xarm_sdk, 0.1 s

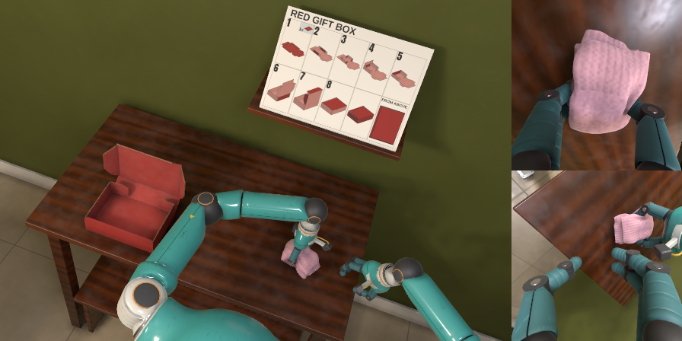R 441 -246 133, 25 43 -87, 46 73 50, 42, tips 0 -30 146, 12 29 147, -12 29 147. L 519 -80 44, 0 1 -100, -97 25 0, 20, tips 0 24 146, 12 -13 146, -12 -15 147. Base. Camera -452 -76 1455, 66 12 -74, 32 -94 13
right.set_servo_cartesian([441.2, -245.8, 132.9, 150.1, -0.9, 148.1])
right.set_gripper_position(285)
right.move_thumb(0.0, -30.3, 145.5)
right.move_index(11.5, 29.1, 146.5)
right.move_middle(-11.5, 29.2, 146.7)
left.set_servo_cartesian([518.8, -79.6, 43.8, -180.0, 0.8, -104.7])
left.set_gripper_position(138)
left.move_thumb(0.0, 23.6, 145.6)
left.move_index(11.5, -12.6, 146.0)
left.move_middle(-11.5, -15.4, 146.6)
base.move(0.0, 0.0, 0.0)

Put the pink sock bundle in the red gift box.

right.set_servo_cartesian([441.2, -245.6, 132.7, 150.1, -0.9, 148.1])
right.move_thumb(0.0, -29.7, 145.5)
right.move_middle(-11.5, 29.8, 146.6)
left.set_servo_cartesian([518.8, -79.6, 57.8, -180.0, 0.8, -104.7])
left.set_gripper_position(133)
left.move_thumb(0.0, 22.7, 144.8)
left.move_index(11.5, -12.5, 145.9)
left.move_middle(-11.5, -13.7, 145.9)
base.move(0.1, 0.1, 0.0)
